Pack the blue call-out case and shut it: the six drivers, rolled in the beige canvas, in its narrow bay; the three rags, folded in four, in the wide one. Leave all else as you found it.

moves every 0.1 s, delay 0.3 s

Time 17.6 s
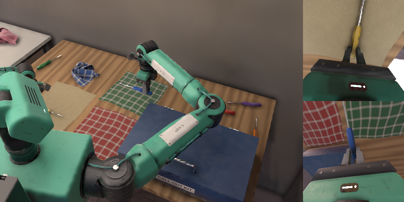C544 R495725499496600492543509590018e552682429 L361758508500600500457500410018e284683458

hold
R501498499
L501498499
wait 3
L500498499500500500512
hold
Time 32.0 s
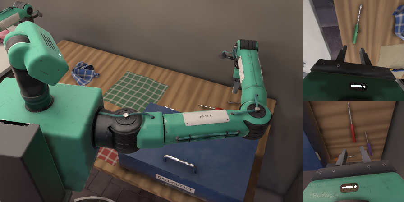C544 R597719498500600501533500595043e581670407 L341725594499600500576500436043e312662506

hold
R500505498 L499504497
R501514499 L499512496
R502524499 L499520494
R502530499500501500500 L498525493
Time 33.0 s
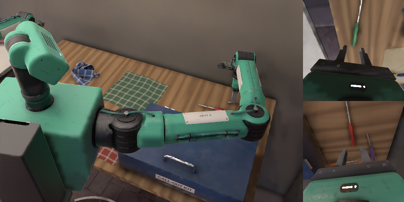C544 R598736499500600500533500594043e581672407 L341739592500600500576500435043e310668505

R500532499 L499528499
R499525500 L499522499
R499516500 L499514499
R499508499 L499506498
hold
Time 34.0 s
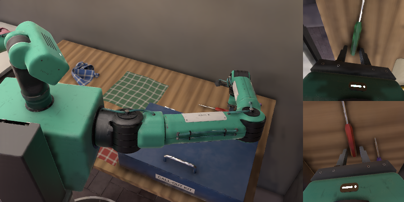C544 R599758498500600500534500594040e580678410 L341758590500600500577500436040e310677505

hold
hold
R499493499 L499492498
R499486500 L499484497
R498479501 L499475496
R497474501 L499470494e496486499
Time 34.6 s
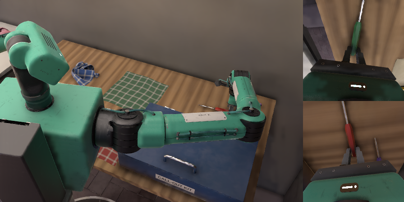C544 R599758498500600500534500594018e580678410 L341758590500600500577500436018e310677505

R497469502e500496503 L499466490e492483496
R496465503e500492503 L501465484e488484492
R494465502e500491503 L503473475e483488489
R492466502 L506482467
R487472502 L507489460
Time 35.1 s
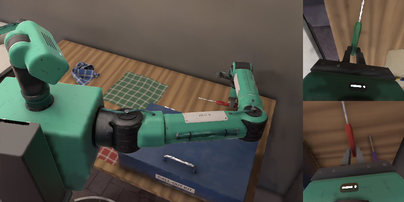C544 R598746500500600500534500594018e580676409 L341743587500600501577501436018e305670503

R482478501 L509492456499501499500
R475484501500501500500 L509494455
R470489500500502500500 L509495455e480497480
R466493500 L509495455e483496482
R465495499500501501500 L509495456499501500500
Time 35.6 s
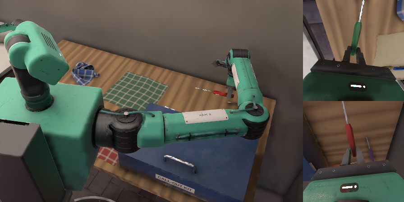C544 R592731501500600500535500594018e581672408 L345736568500600501576501436018e292665493

R464495499500502501500 L509497461499503500500
R464496500 L508498468499506500500
R464496500500502500500 L508500476500510500500
R464496500 L506502482500514500500
R463496499501501501500 L506503485500516500500
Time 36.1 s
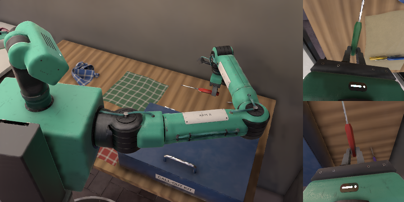C544 R573729502500600500538500593018e581672409 L349734545500600500574500433018e282664482

R464496499501502501500 L506504487500516499500
R464495499 L506504487499516499500e501499501
R464495500500501500500e497498516 L505503488500516500500
R464496500500502500500 L505503488500517500500
R464496499 L505504488500517500500
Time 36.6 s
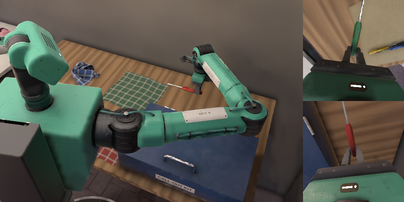C544 R554727502500600501541499591018e580672412 L353736536500600500554500416018e280665480

R464497498 L506503488500517500500
R465497498 L506503488500516500500
R465498498500501501500 L506503488500516500500
R464498498 L506504488500517500500
R464498498500500500500e493498522 L506503488500517500500
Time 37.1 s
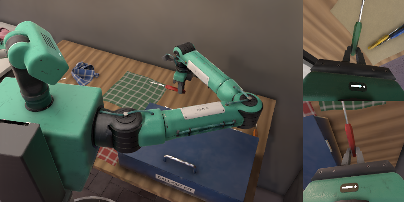C544 R534726503500600501542499591018e579672420 L356739530500600500524500403018e279665479

R464498498 L505503488500516500500
R464498498 L505503487500516500500
R464498498 L506504487500517500500
R465498498 L506504488500517500500e502499503
R465499498 L506503488500516500500
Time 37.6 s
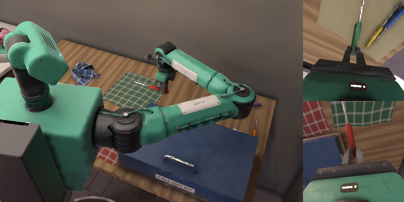C544 R514726502500600500543500590018e575672430 L359742524500600500493500400018e279666479

R469499498 L505502489500514500500
R474499497 L504502491500512500500
R480498498 L504501493500509499500
R486498499 L503500494500506500500
R493498499 L501499497500503500500
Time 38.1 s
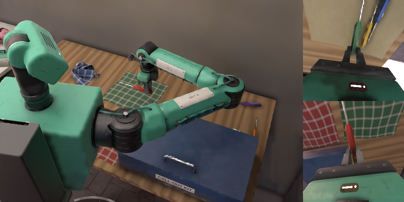C544 R496726502500600500543500590018e570672443 L362744518499600499464499407018e280667480

hold
hold
hold
hold
hold
R501499499 L501498499
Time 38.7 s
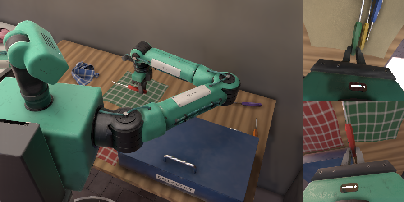C544 R491726502500600500543500590018e567673448 L363745516500600499457499410018e280667480

R502499499
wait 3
L500511499
L500523499
L500528498
L500525498
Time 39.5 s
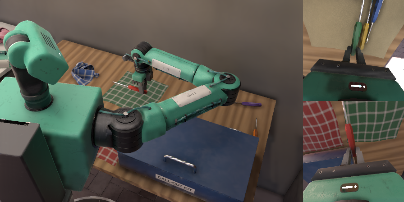C544 R492726502500600500543500590018e567673448 L363745516500600499457499410018e280667480

L500515498
L500504498500500500510
L500498499501500500508
hold
hold
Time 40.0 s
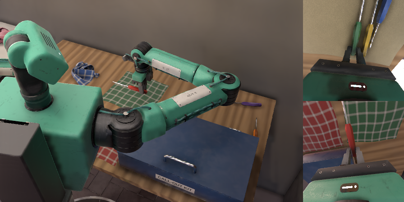C544 R492726502500600500543500590018e567673448 L363758516500600499457499410018e281672482

hold
hold
R493500498 L500495499
R485501497 L500490499e501494502
R478502496 L500486499
R472502495 L500482500
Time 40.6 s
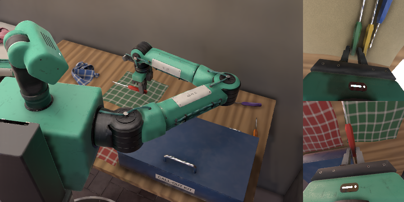C544 R491726502500600500543500590018e567673448 L363757516500600500457500410026e281672482

R465503494e481503525 L500478499
R459504494e475503530 L500475499
R457505494e472504531 L500474499
R456505494 L499475499
R457504493 L497476500
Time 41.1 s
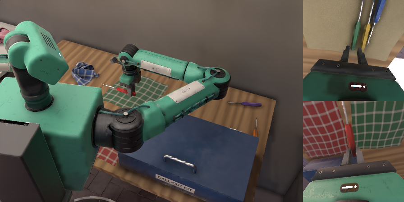C544 R476728500500600500543500590018e560674457 L363748516500600500457500410026e280668481

R457505493 L495478502499500500503
R457504493 L491480504
R457504494 L487483505
R457505494 L484486506
R457506493500500501500 L482488508501500500503
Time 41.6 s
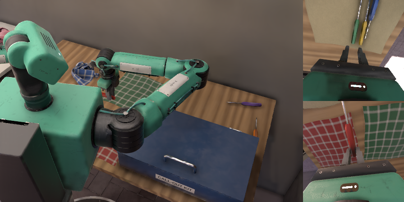C544 R452732498500600500543500590018e544677474 L361736517500600499457499410029e278664478

R458507494 L480489509
R458508495 L480489509
R458509496 L480489509
R459510497 L480489509500500501504
R459511497 L480489509
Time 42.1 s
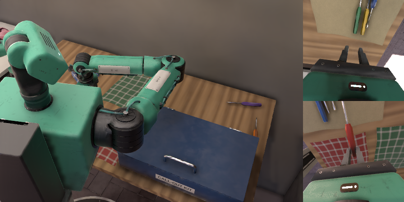C544 R428736496500600500543500590018e523680487 L351730522500600500457500410032e274664472

R460512497 L480489508
R463514497 L480489508
R469518498 L480489509500500500504
R480521498 L483490508
R491522499 L486491506
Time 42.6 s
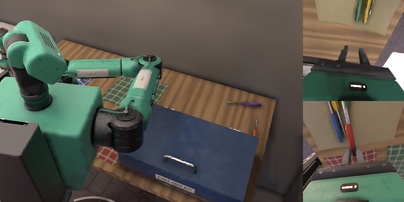C544 R405743495500600500543500590018e500685494 L340725527500600500457500410036e270664466

R497519499 L490493504
R500514499 L493494503
R500507499
hold
hold
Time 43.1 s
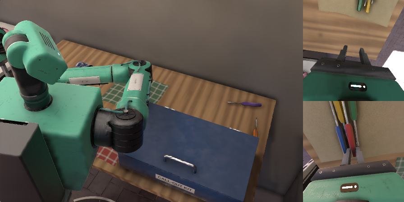C544 R397754495500600500543500590018e490691494 L331722531500600499457499410040e269664463

R501498499
hold
L500498499
R501499499
hold
R501500499
R501500499
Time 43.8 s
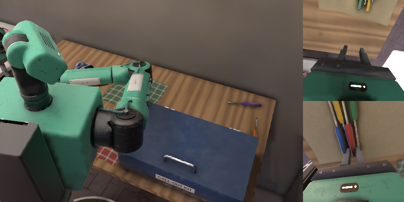C544 R397756495500600500543500590018e490693493 L331721532500600499457499410040e269664463

R501500499
hold
R500499499500500500510
R500498499500500500507
hold
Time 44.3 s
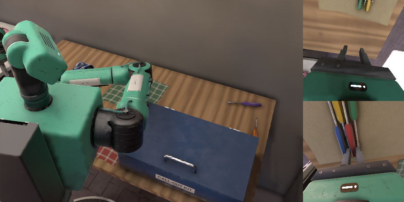C544 R397757495500600500543500590018e490693493 L331721532500600499457499410040e269664462

hold
R501499499
hold
hold
hold
R501491499
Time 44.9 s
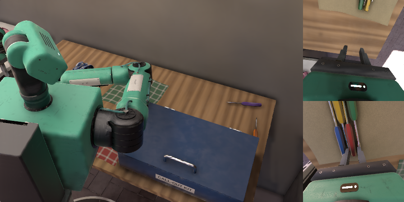C544 R397757495500600500543500590025e490693493 L331721532500600499457499410040e269664462

R501483499
R501475499
R502470499
R507465499
R513465500500500500503
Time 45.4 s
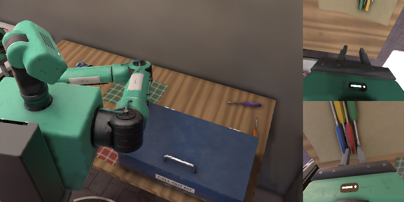C544 R397752495500600500543500590025e490691494 L331721532500600499457499410040e269664462

R524471501
R534480502500500500505
R542486504
R545489504
R546490503
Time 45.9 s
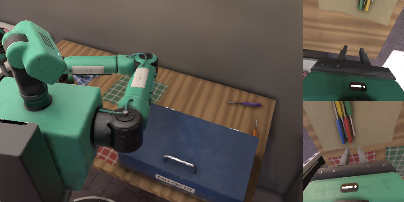C544 R405736495500600500543500590030e496683495 L331721532500600499457499410040e269664462

R546491504500500500504
R547491504
R547491504
R547490504
R547490504500500499504
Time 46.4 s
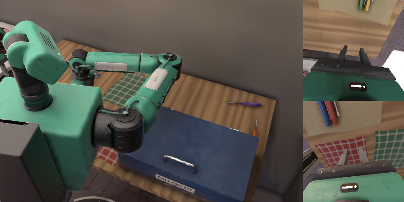C544 R429731497499600501543500590034e519679488 L331721532500600499457499410040e269664462

R547491504e539492475
R546491504 Le502497503
R546490504 L501498499
R547491503500500500504
R547492502
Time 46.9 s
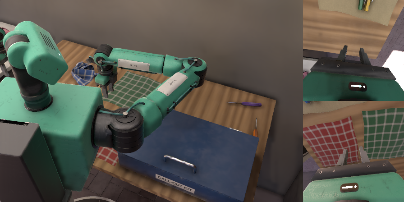C544 R455727500500600501543500590038e542676476 L331721532500600499457499410040e269664462

R546492501
R547494499
R547496496
R547497493
R546498491
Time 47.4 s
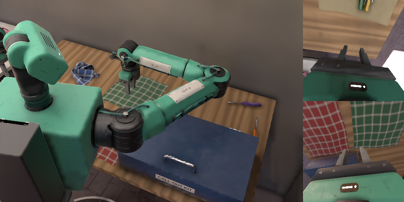C544 R480723501499600500543500590042e560673458 L331721532500600499457499410040e269663462

R546499491
R547499491
R547498492
R546498492e513496463
R546499491
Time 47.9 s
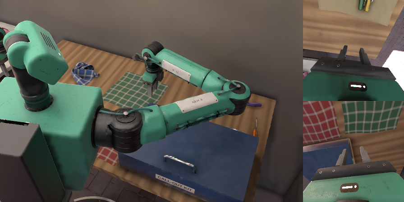C544 R505722497499600501543500590042e573673436 L331721532500600499457499410040e269663462

R546499491
R546499491
R543498492
R527498494
hold
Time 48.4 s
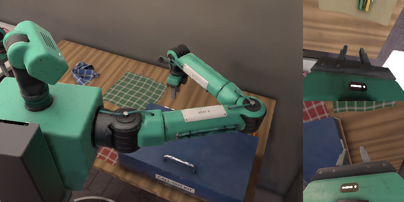C544 R531723492499600501543500590042e580671415 L331721532500600499457499410040e269663462

R500499500
hold
hold
hold
hold
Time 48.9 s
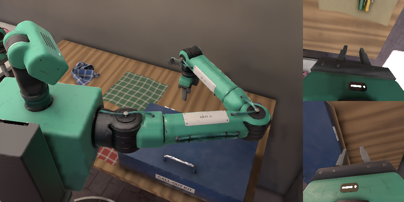C544 R540722490499600501543500590042e581671406 L331721532500600499457499410040e269663462

R499498499
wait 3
R519499495
R539499492
R547499490
R547498491
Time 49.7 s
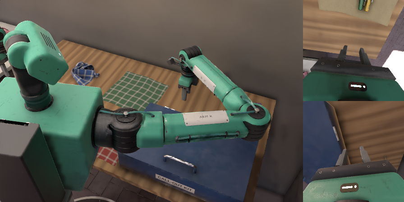C544 R541722490500600501542500591042e581671406 L331721532500600499457499410040e269663462

R546498492
R545498491
R544499491500502499500
R541500491500504499500
R533501492500507499500
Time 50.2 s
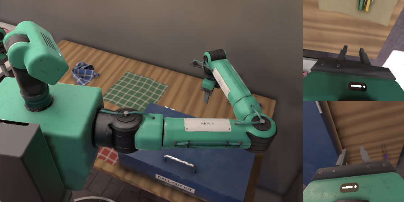C544 R566722485499600501543500590042e581670394 L331721532500600499457499410040e269663462

R526501492500510500500
R521502492500514500500
R517503492500516500500
R516503493500517500500
R516503493500517500500
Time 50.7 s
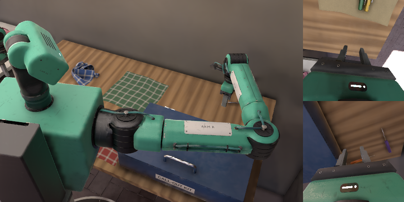C544 R585724481499600500554500584042e581670388 L331721532500600499457499410040e269663463

R516503493500517499500
R515504492500517499500
R515504492500517500500
R515503493500517500500
R515503493500517500500
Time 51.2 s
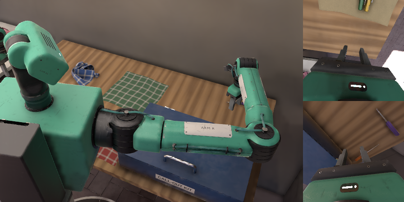C544 R594726477500600500578500563042e581670385 L331721532500600499457499410040e269663463

R516503493500517500500
R516503492500517500500
R515503492500517500500
R515503492500517500500
R516503493501517500500
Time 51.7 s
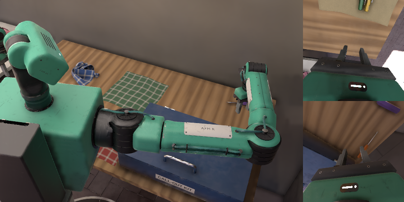C544 R603729473500600500594500534042e580669383 L331721532500600499457499410040e269663463

R516504493501517500500
R515504493500517500500
R515503493500517500500
R515503493500517499500
R513502493500515499500
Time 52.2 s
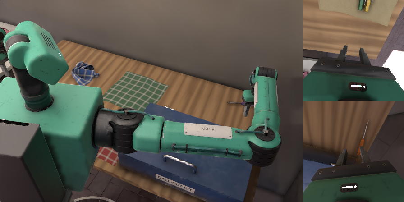C544 R611732469499600500600501502042e580669382 L331721532500600499457499410040e269663463

R511502494500512500500
R508501496500509500500
R505500497500506500500
R502499498500503500500
hold
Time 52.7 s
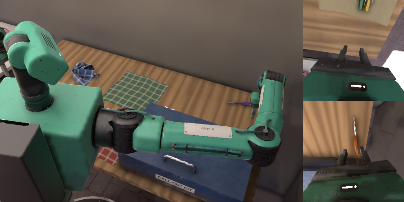C544 R619734466500600500597500474042e580669381 L331721532500600499457499410040e269663463

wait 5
R499498500
hold
hold
hold
R499506497500501500500
R499516495
R498524494
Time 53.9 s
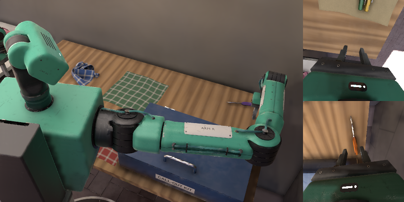C544 R620735466500600500596500471042e580669382 L331721532500600499457499410040e269663463

R498529493
R499532494
R499532495500501500500
R499526497
R499519498
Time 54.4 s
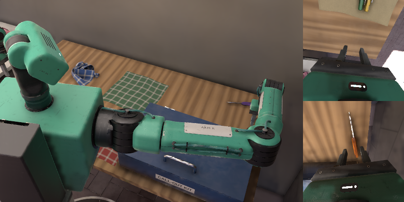C544 R619745463500600500595500470042e580670381 L331721532500600499457499410040e269663463

R499510498
hold
hold
R499497499500500500467
hold
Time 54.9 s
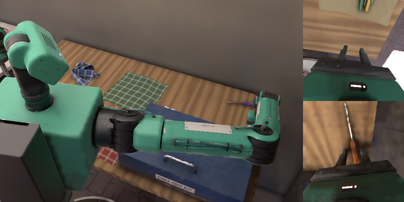C544 R619758462500600500595500469042e580671384 L331721532500600499457499410040e269663463

hold
hold
hold
hold
R499491501
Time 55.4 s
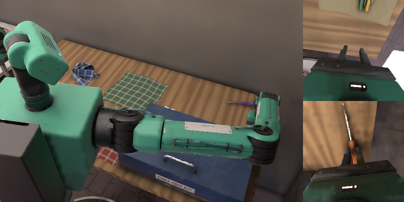C544 R619758462500600500595500469018e580671384 L331721532500600499457499410040e269663463

R499483502
R499474502
R499467502
R498460504
R497455505500499500500
R492457507500498500500
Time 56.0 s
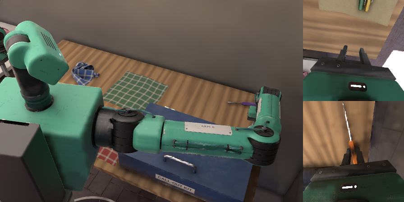C544 R619751463500600500595500469018e580670383 L331721532500600499457499410040e269663463

R486464508500496500500
R476475510500492500500
R466485513500488500500
R459492515500486500500
R456496515500486500500
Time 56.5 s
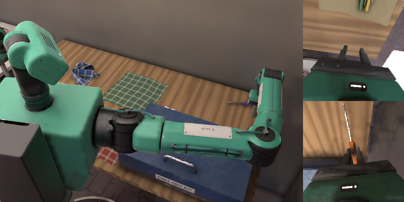C544 R615730467500600500596500473018e580669381 L331721532500600499457499410040e269663463

R455497515500485500500
R455497515500485500500
R455497515501485500500
R455497515501485500500
R455497515500485500500
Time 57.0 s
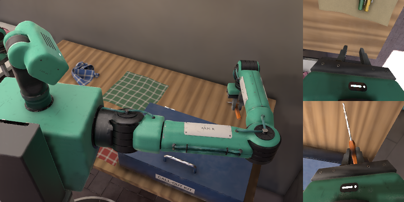C544 R592728476500600500600500500018e580669383 L331721532500600499457499410040e269663463

R455497515500484501500
R455497515500484501500e501504525
R455497515500485500500e500504528
R455497516500485500500e499504530
R455497515500485500500
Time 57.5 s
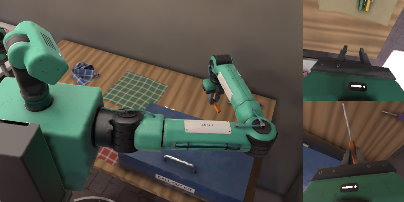C544 R568727485500600500596500529018e581672392 L331721532500600499457499410040e269663463

R455497515500485500500
R455498514500486500500
R454498511500487500500
R454498508500488500500
R453499504501490501500
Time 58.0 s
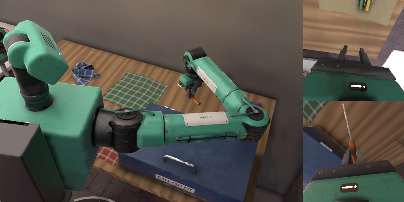C544 R544726495500600500583500555018e581674407 L331721532500600499457499410040e269663463

R453500501501492501500e492504528
R453501499500493500500e491503530
R453501498500494500500
R453501498500494500500
R453501498500494500500
